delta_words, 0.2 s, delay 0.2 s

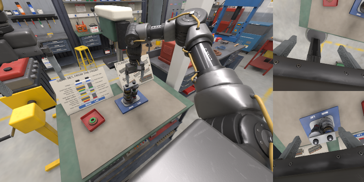R -9 406 554, 0 100 1, -87 0 -48, 100. L -277 169 216, 0 100 0, 82 0 57, 110. Base. Head -35 43. Camera 723, 0 68 73, 100 0 0

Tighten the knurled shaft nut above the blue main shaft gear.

R right 35 up 16 near 25 tipaway 0 L right 0 tipaway 0 B500500500
